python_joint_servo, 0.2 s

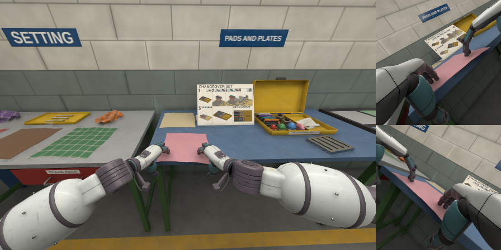R joints 97 57 -81 129 7 -52 73, 713 -85 839, 47 19 -86, 80 33 51, 94, tips 21 1 153, 30 115 155, 6 115 155. L joints 64 52 -42 128 17 -51 46, 718 131 838, 48 -19 -86, -80 32 -51, 94, tips 21 -1 153, 30 -115 154, 6 -115 154. Torso joints 324. Base. Camera 256 0 1301, 88 0 -48, 0 -100 0
right.servo_j([1.686, 0.991, -1.418, 2.248, 0.124, -0.899, 1.281])
right.gripper.move(0.094)
right.move_thumb(0.021, 0.001, 0.153)
right.move_index(0.030, 0.115, 0.155)
right.move_middle(0.006, 0.115, 0.155)
left.servo_j([1.113, 0.909, -0.729, 2.240, 0.300, -0.891, 0.795])
left.gripper.move(0.094)
left.move_thumb(0.021, -0.001, 0.153)
left.move_index(0.030, -0.115, 0.154)
left.move_middle(0.006, -0.115, 0.154)
torso.move(0.324)
base.move(0.000, 0.000, 0.000)

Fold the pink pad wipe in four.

right.servo_j([1.688, 0.990, -1.420, 2.246, 0.133, -0.898, 1.277])
right.gripper.move(0.093)
right.move_thumb(0.022, 0.001, 0.153)
right.move_index(0.030, 0.114, 0.155)
right.move_middle(0.006, 0.114, 0.155)
left.servo_j([1.111, 0.911, -0.731, 2.243, 0.303, -0.896, 0.795])
left.gripper.move(0.093)
left.move_index(0.030, -0.114, 0.155)
